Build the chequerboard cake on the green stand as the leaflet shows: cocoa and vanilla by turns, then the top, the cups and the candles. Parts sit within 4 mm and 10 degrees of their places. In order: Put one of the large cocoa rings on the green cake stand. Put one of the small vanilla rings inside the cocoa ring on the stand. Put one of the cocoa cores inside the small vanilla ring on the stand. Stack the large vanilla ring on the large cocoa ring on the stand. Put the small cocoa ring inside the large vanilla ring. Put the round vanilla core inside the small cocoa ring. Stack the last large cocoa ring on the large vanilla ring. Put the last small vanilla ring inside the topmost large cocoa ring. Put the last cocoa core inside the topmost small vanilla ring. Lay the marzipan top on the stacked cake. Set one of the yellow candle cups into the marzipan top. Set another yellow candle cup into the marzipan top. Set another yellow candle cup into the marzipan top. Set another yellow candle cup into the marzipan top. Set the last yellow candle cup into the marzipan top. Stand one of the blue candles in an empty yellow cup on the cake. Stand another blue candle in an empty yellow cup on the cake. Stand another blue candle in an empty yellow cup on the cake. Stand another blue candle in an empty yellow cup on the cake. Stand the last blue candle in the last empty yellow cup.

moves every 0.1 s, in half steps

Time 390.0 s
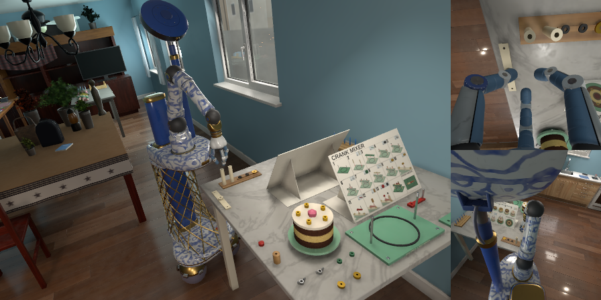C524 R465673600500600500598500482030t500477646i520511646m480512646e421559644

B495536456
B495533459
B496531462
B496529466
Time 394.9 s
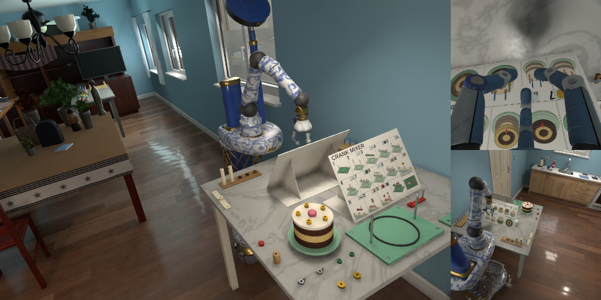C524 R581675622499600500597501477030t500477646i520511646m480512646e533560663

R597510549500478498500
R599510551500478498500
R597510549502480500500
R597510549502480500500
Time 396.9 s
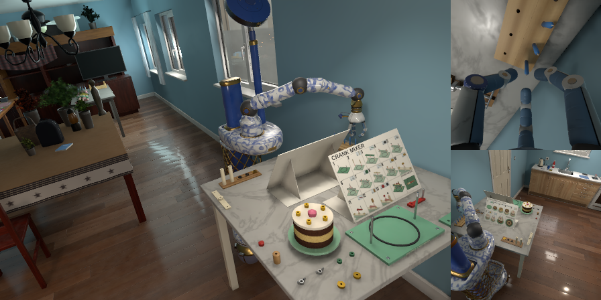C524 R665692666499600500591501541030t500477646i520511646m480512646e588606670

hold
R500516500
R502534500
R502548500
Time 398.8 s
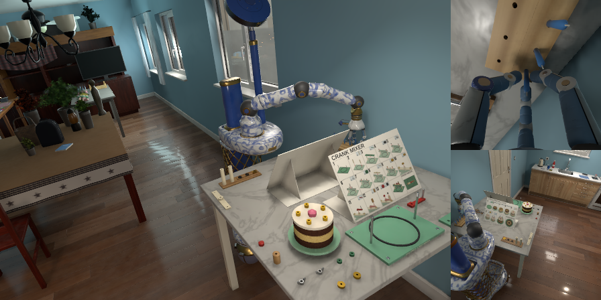C524 R666704666500600500591500541015t500485646i513508647m486508646e590612669

Rt500504500i496497500
Rt500504500i496497500m504498500
Rt500504500i495498500m504498500
Rt500504500i495498500m504498500
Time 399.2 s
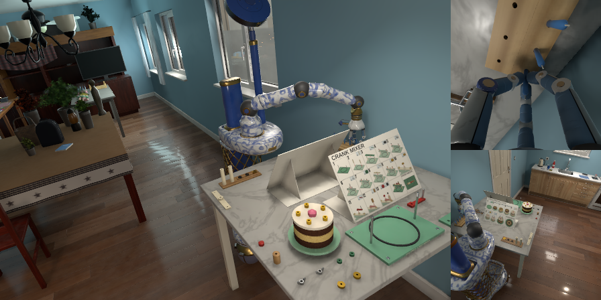C524 R666704666500600500591500541006t500490647i509505647m489506647e590612669

Rt500501499i497499498m502499499
Rt500504497i493496495m506496496
Rt500507496i490494493m510494494
Rt500508496i489494493m511494493
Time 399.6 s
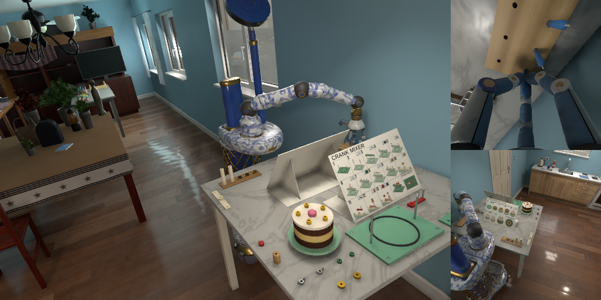C524 R666704666500600500591500541004t500490646i508504646m490506646e590612669

R498496500
R498480500i490495494
R498462500m509494494
R490440497500502500500
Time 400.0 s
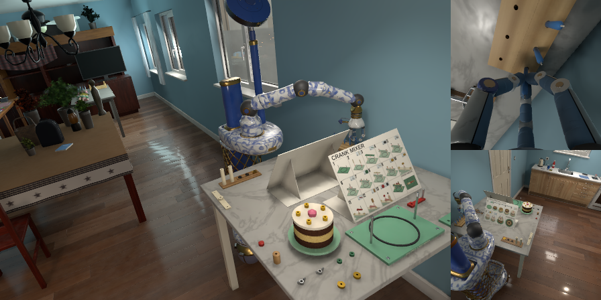C524 R666700666500600500591500541003t500491646i507504646m490506646e589609669

R475424489
R453426476500504500500
R432436468
R416450460500504502500
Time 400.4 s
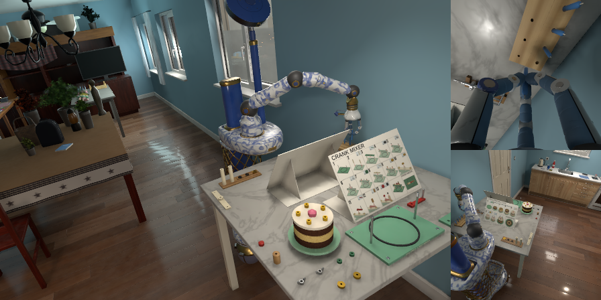C524 R656685661501600500592499539003t500491646i507504646m490505646e580593666

R408464457500506502500
R403478453
R401484453502504502500
R401488453500504502500
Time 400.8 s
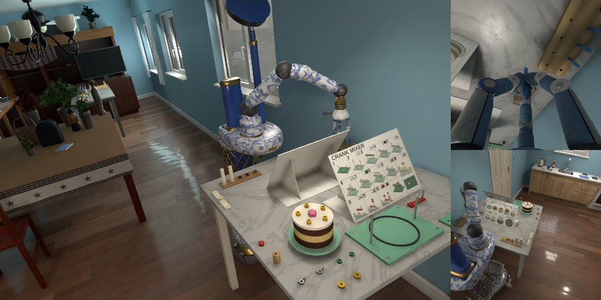C524 R636679651501600500593499536003t500491646i507504646m490505646e564578662

R401490453500504502500
R403492453500506502500
R403492453
R401490453500504502500
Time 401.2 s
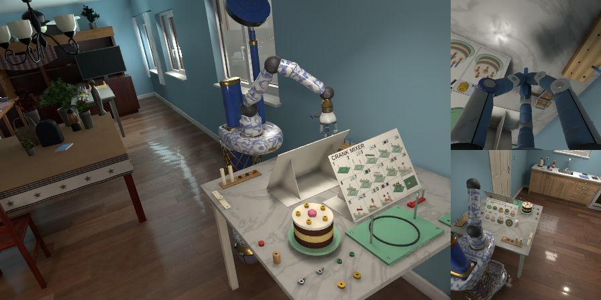C524 R615677641501600499594499533003t500491646i507504646m490505646e550568660

R403490453502504502500
R403490453502504502500
R403490453500506502500
R403490455
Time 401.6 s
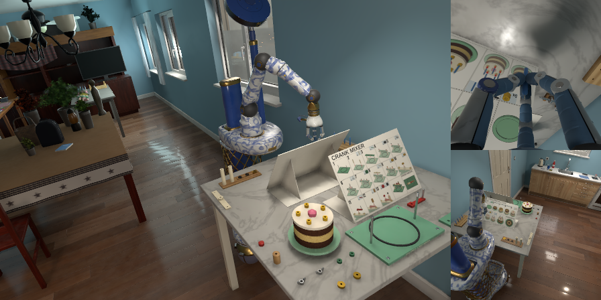C524 R594675630501600500596499529003t500491646i507504646m490505646e537562661

R403492455500504502500
R403492453500504502500
R403490453500504502500
R403490455500504502500
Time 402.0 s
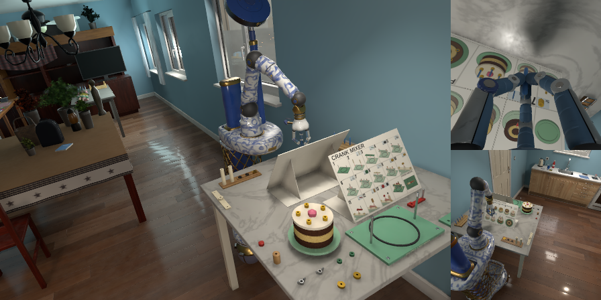C524 R573673620501600500596499527003t500491646i507504646m490505646e527559663

R401490455500506502500
R401490453
R403490453498504502500
R405492455498504502500
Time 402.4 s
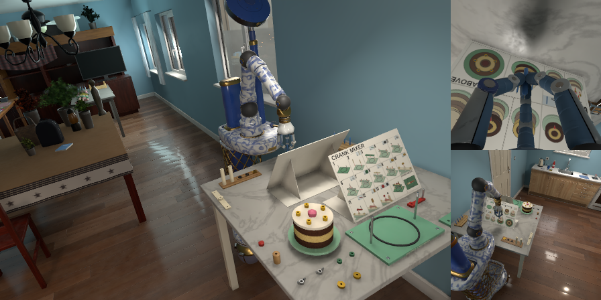C524 R552671609500600500597500523003t500491646i507504646m490505646e519558664

R403490455500504500500
R403490455500506500500i491494495m510495495
R403490453
R403492455500504502500
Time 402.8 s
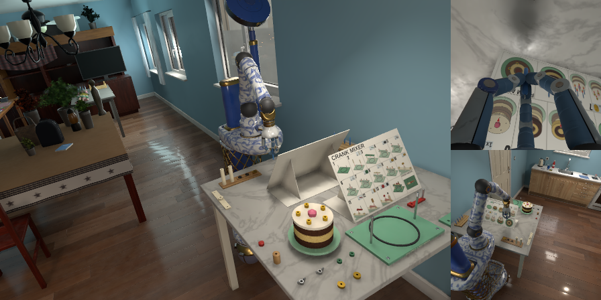C524 R531669599501600500598499520003t500491646i507503646m490506646e513558662

R403492453498504502500
R403490455498506502500
R405490455
R408490457500504502500
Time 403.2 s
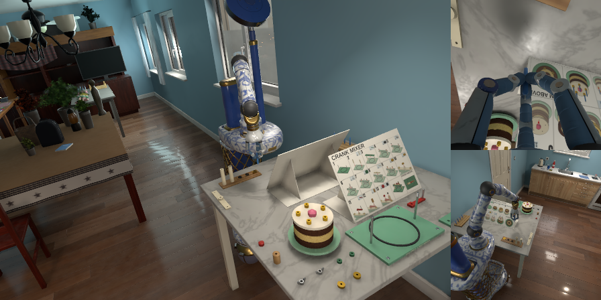C524 R510667588501600500599499517003t500491646i508503646m490506646e506561657

R416492460500504500500
R436494471498504500500
R457496480
R479498489
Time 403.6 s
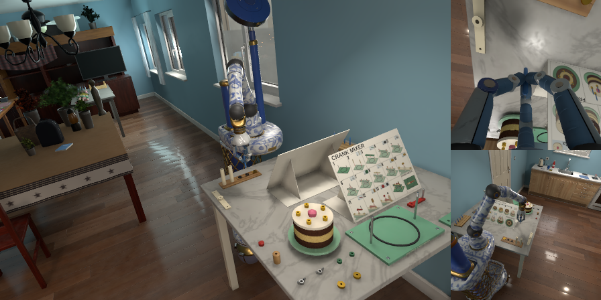C524 R496666581501600500599499514003t500491646i508503646m490506646e501564653

R494500496
hold
hold
B500499500
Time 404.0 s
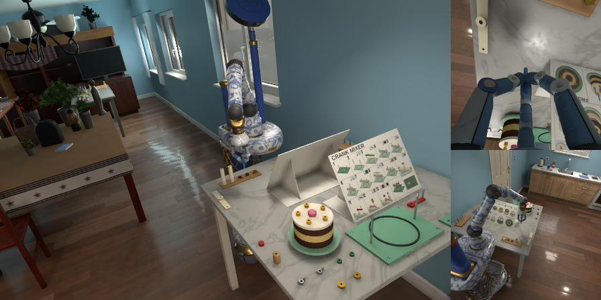C524 R495666581500600500599500514003t500491646i508503646m490506646e501564652

Ri490495494m509494495 B498496500
B496491500
B493485500
B491480500
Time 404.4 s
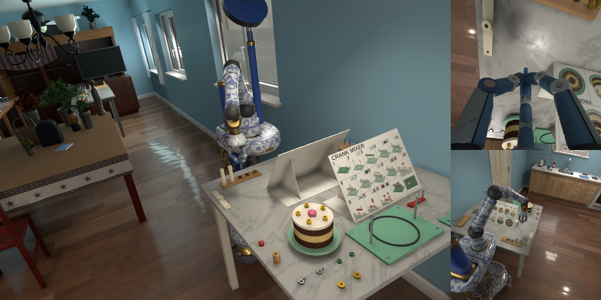C524 R490666581500600500599500514003t500491646i507504646m490505646e497564652

B489476500
B488472500
B486468500
B484465500
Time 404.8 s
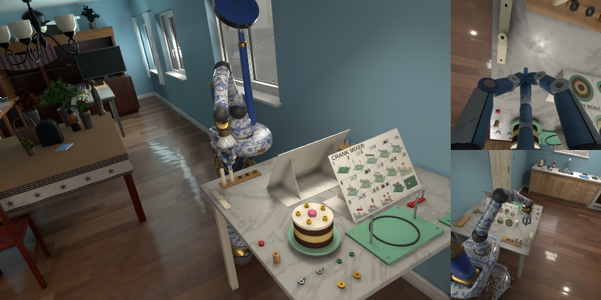C524 R476666580500600500599500514003t500491646i507504646m490505646e484564652

B483462500
B482459500
B481457500
B480456501
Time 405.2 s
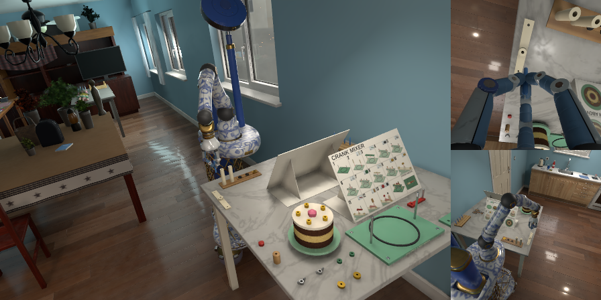C524 R456666580500600500599500514003t500491646i507504646m490505646e464564652

B480456501
B480455500
B481456500
B481458500
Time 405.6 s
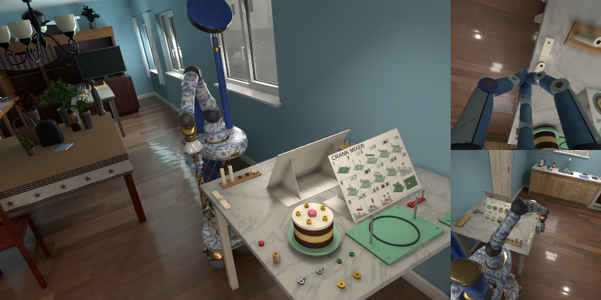C524 R435666579501600500599500514003t500491646i507504646m490505646e443564651

B482459500
B483461500
B484464500
B485467500
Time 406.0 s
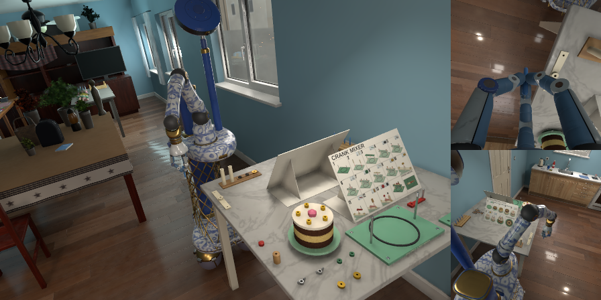C524 R417666579500600500599500515003t500491646i507504646m490505646e425564650

B487472500
B489476500
B492481500
B494485500
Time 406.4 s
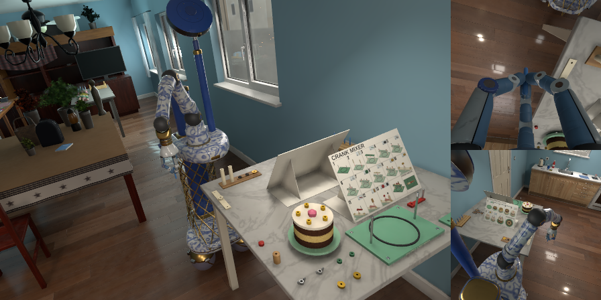C524 R406666578501600500599499514003t500491646i507504646m490505646e413564650

B495490500
B498495500
hold
hold
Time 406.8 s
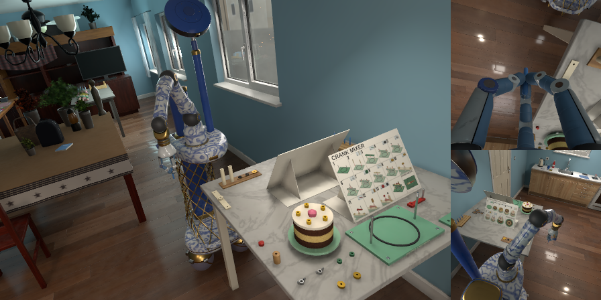C524 R405666578500600500599500515003t500491646i507504646m490505646e410564650

hold
hold
B500498502
B501495506
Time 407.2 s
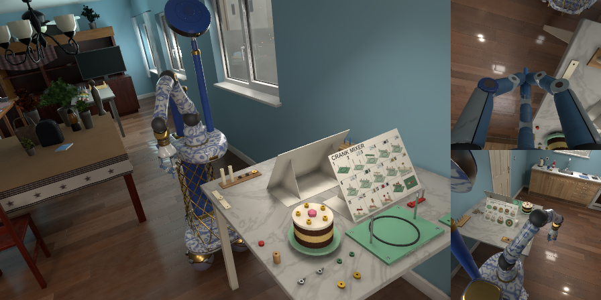C524 R405666578500600500599500515003t500491646i507504646m490505646e410564650

Rt499508496i491496495 B502490512
B503485518
B504480524
B505476529
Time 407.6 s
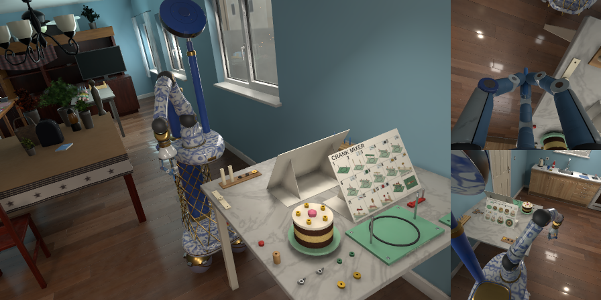C524 R406666573500600500598500521003t500491646i507504646m490505646e408564646

B506472535
B507467540
B508462545
B509459549
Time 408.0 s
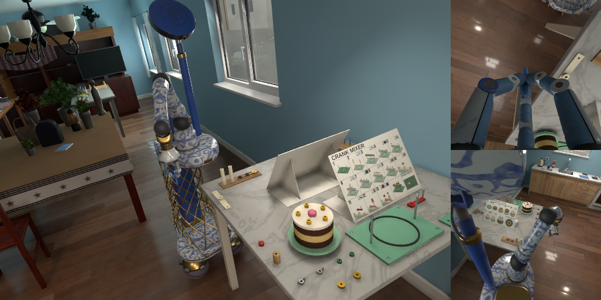C524 R411666563500600500594500533003t500491646i507504646m490505646e404564636

B511455554
B512452558
B512448563
B512446565
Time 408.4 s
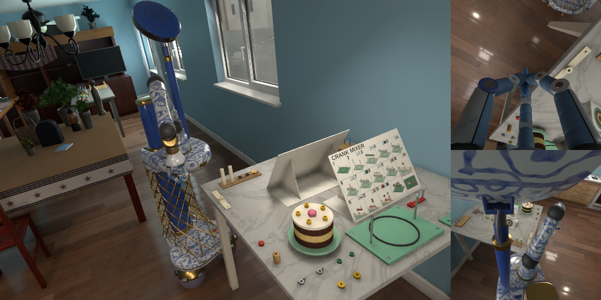C524 R421666550500600500587500550003t500491646i507504646m490505646e400564621

B514443569
B515442570
B515440573
B515439575
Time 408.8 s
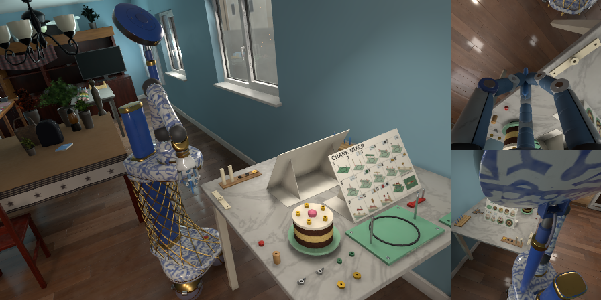C524 R435666537501600500574500567003t500491646i507504646m490505646e399564602

B516437576
B516436578
B516437577
Rt499508496i492495495m510494494 B516435578
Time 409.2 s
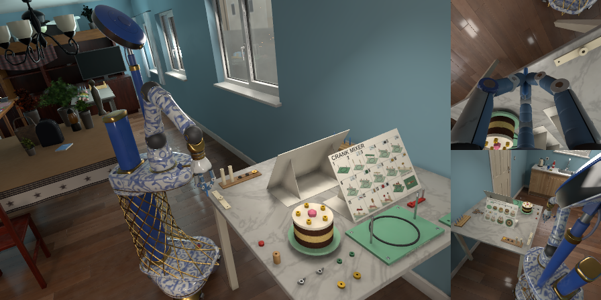C524 R453666527501600500556500583003t500491646i507504646m490505646e403564582

B516435578
B516436577
B516438576
B516439575
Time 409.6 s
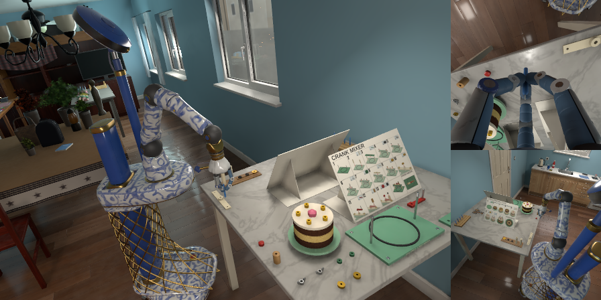C524 R473666521500600500535500594003t500491646i507504646m490506646e411564563

B515441572
B513443569
B513445566
B513448562
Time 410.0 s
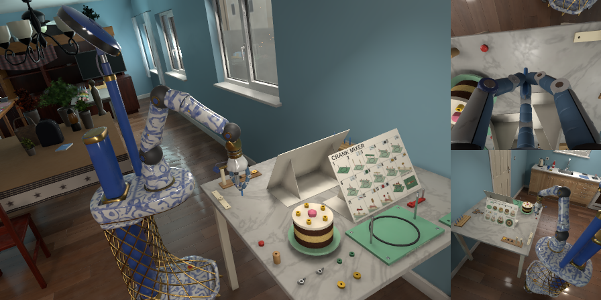C524 R490666520500600500515500599003t500491646i507504646m490506646e422564548

B512451559
B510455556
B509458551
B508462545
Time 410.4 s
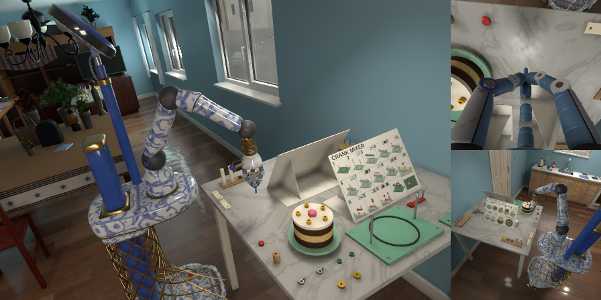C524 R505666522500600500499500600003t500491646i507504646m490506646e433564538

B508466541
B507470536
B505474531
B504479526
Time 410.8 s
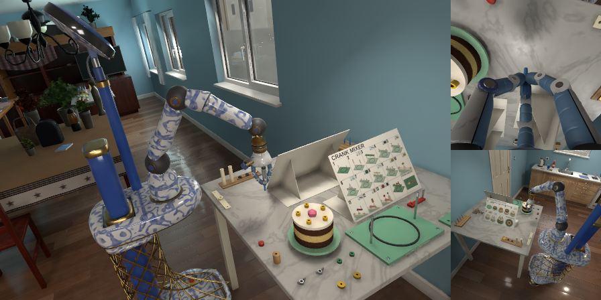C524 R514666524500600500489500599003t500491646i507504646m490506646e442564533

B503484519
B502489513
B501494508
hold
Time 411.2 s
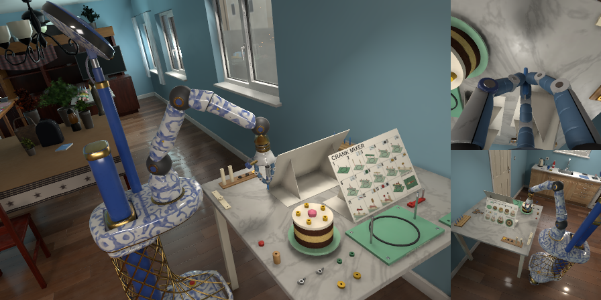C524 R517666526500600500485500599003t500491646i507504646m490506646e445564531

hold
hold
R509498483
R520496463500502500500
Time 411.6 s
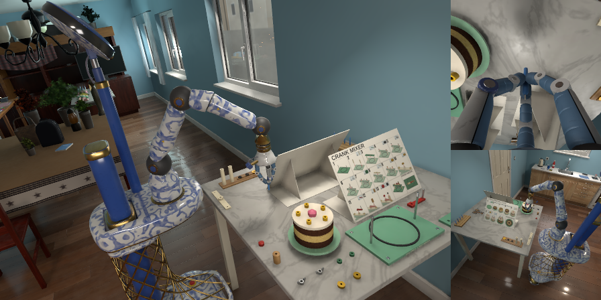C524 R518665523500600500485500599003t500491646i507504646m490506646e445565530

R531496442500504500500
R538494430500504500500
R544494422500504500500
R548494417500506500500
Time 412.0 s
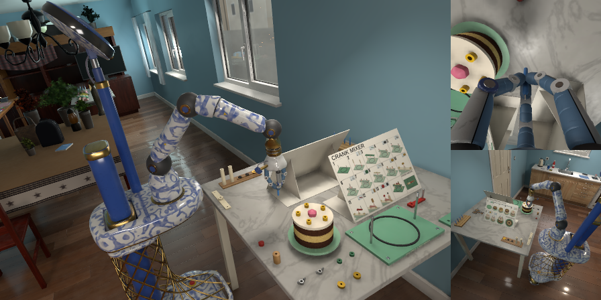C524 R527664508499600501489499599003t500491646i507504646m490506646e452570524

R548492415498506498500
R546490415498504498500
R542492422498504498500
R539500434500504498500
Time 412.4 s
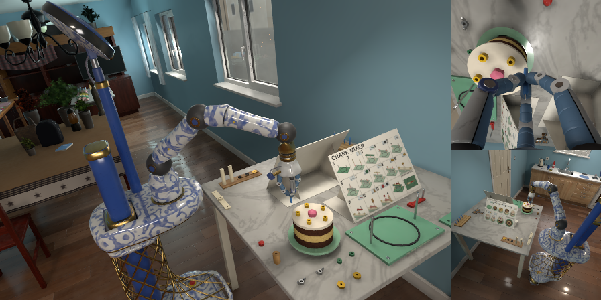C524 R537663491500600500492500600003t500491646i507504646m490506646e461581516

R526512455
R515522475498502500500
R506516492
hold
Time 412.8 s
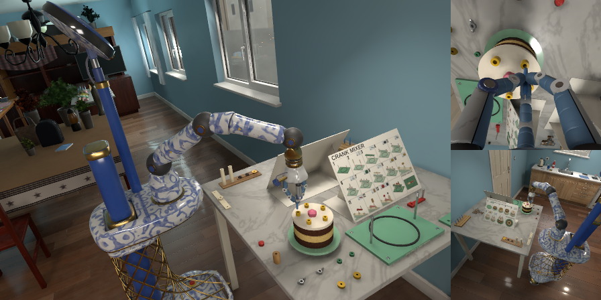C524 R540666486499600500493500600003t500491646i507504646m490506646e465588513

R500500500500500498500
hold
hold
R500502500
R500504498
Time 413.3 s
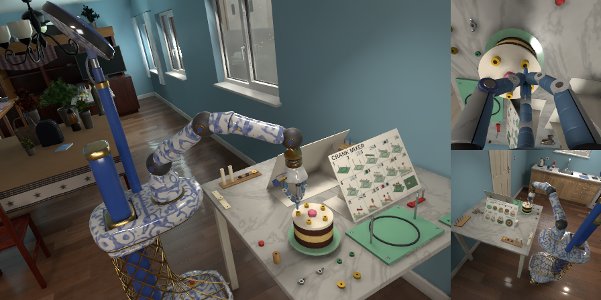C524 R540666486500600500493500600003t500491646i507504646m490506646e465588513

R500508498
R500510498t499508496m511493494
R500510500t499508496
R500508500t499508496
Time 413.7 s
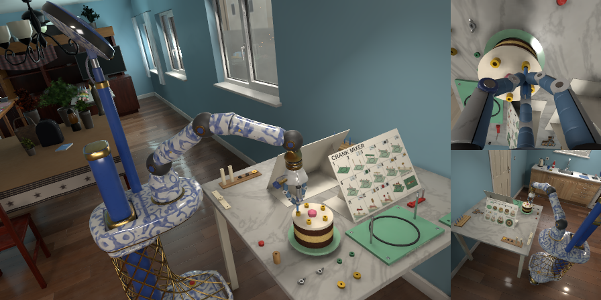C524 R540668485500600500493500600003t500491646i508504646m490505646e465589512

R500508500t499508496
R500510500t499508496m510494494
R500510500t499508496
R500508500t499508496
